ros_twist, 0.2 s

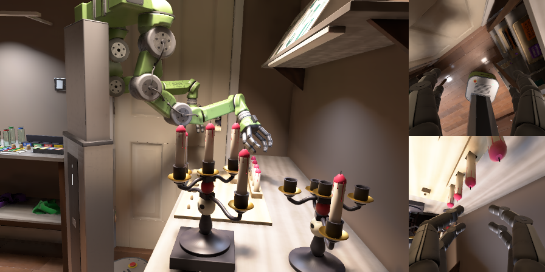R 455 -430 979, -10 -72 -69, 99 -13 0, 44, tips 19 -31 147, 18 30 147, -18 30 147, -18 -30 147. L 546 180 966, 0 0 -100, 17 -99 0, 126, tips 18 74 147, 18 -74 147, -18 -74 147, -18 74 147. Base. Camera -474 -1161 1217, 63 75 -17, 77 -64 4

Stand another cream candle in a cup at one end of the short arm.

right_twist: {linear: {x: 0.109, y: 0.213, z: -0.049}, angular: {x: -0.11, y: -0.01, z: 0.28}}
right_gripper: {position: 0.046}
right_thumb: {thumb_x: 0.000, thumb_y: 0.000, thumb_z: 0.000}
right_index: {index_x: 0.000, index_y: 0.006, index_z: 0.000}
right_middle: {middle_x: 0.000, middle_y: 0.000, middle_z: 0.000}
right_ring: {ring_x: 0.000, ring_y: 0.000, ring_z: 0.000}
left_twist: {linear: {x: 0.000, y: 0.000, z: 0.000}, angular: {x: 0.00, y: 0.00, z: 0.00}}
left_gripper: {position: 0.126}
left_thumb: {thumb_x: 0.000, thumb_y: 0.000, thumb_z: 0.000}
left_index: {index_x: 0.000, index_y: 0.000, index_z: 0.000}
left_middle: {middle_x: 0.000, middle_y: 0.000, middle_z: 0.000}
left_ring: {ring_x: 0.000, ring_y: 0.000, ring_z: 0.000}
cmd_vel: {linear: {x: 0.000, y: 0.000}, angular: {z: 0.00}}
